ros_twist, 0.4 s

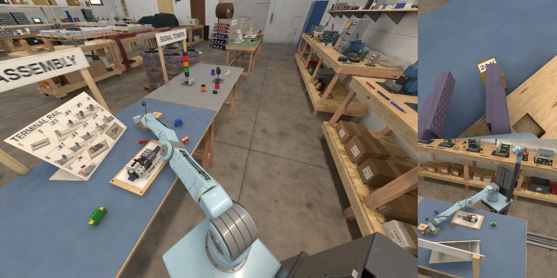R 979 -38 914, 97 -4 -25, -4 -100 2, 34. Base. Camera 5 133 1467, 58 -46 -67, -62 -78 0

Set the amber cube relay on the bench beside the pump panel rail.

twist: {linear: {x: 0.000, y: 0.000, z: -0.007}, angular: {x: 0.01, y: 0.01, z: 0.00}}
gripper: {position: 0.034}
cmd_vel: {linear: {x: 0.000, y: 0.000}, angular: {z: 0.000}}
